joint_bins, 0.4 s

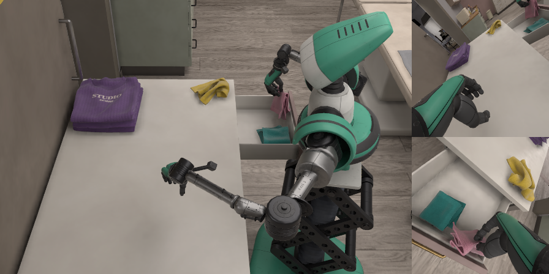R joints -31 41 45 118 59 -94 -23, 245 -491 831, -45 -11 -89, 86 22 -46, 2, tips 6 33 124, 21 48 125, 9 54 126, -13 48 122, -27 48 109. L joints 72 78 -66 101 111 -60 -44, 485 302 955, 2 -3 -100, -51 86 -4, 41, tips 15 -19 124, 21 -75 125, 4 -75 125, -13 -75 122, -27 -77 109. Torso joints 253. Base. Camera 134 1310 2139, 19 -72 -67, -97 -26 1

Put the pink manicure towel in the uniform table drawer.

125 126 122 123 122 134 125 0 128 128 128 128 128 128 128 128 128 128 128 128 128 128 128 128 128 128 128 128 128 128 109 128 128 128 128 128 128 128 128 128 128 128 128 128 128 128 128 128 128 128
